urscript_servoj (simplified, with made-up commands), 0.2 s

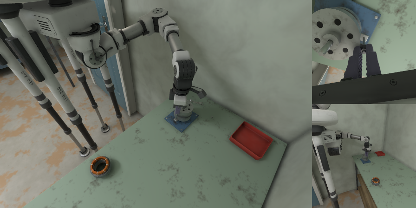R joints -65 102 93 121 81 81 -72, 656 30 108, 1 0 -100, 29 -96 1, 9. Torso joints 625. Base. Camera 751 -406 624, -29 61 -74, 90 44 1
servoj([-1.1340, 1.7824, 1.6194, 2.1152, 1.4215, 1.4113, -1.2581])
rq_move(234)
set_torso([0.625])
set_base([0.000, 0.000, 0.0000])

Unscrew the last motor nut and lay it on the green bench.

servoj([-1.1283, 1.8199, 1.6385, 2.1153, 1.4021, 1.3826, -1.7356])
rq_move(240)
set_base([0.000, 0.000, -0.0003])
